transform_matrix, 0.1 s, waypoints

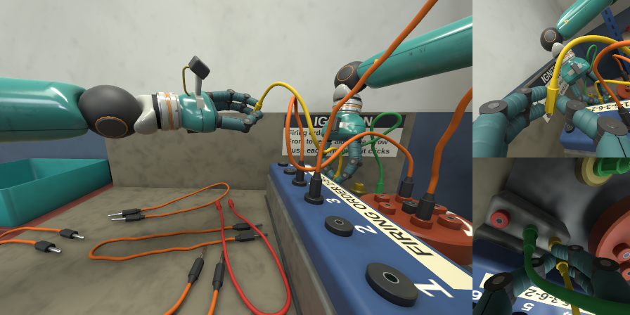R 545 -270 942, -18 18 -97, -88 -47 7, 0, tips 0 -3 143, 12 8 146, -12 18 149. L 535 -67 1091, 38 -92 3, -75 -33 -58, 8, tips 0 13 145, 12 -11 147, -12 -13 146. Base. Head -4 13. Camera 200 -7 1073, 97 -7 -23, -7 -100 0
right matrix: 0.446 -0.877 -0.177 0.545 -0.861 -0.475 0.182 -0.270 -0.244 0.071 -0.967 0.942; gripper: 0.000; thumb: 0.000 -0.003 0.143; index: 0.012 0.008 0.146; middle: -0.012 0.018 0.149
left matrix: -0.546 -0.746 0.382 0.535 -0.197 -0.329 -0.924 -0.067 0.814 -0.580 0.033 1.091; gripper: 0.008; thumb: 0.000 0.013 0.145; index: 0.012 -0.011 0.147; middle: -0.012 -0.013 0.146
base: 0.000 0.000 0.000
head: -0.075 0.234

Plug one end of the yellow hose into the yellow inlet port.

right matrix: 0.446 -0.878 -0.174 0.543 -0.858 -0.475 0.198 -0.267 -0.256 0.061 -0.965 0.940; thumb: 0.000 -0.007 0.145; index: 0.012 0.006 0.147; middle: -0.012 0.007 0.146
left matrix: -0.546 -0.746 0.381 0.536 -0.196 -0.329 -0.924 -0.066 0.815 -0.579 0.033 1.090; gripper: 0.000; thumb: 0.000 0.003 0.141; index: 0.012 -0.002 0.143; middle: -0.012 -0.005 0.143
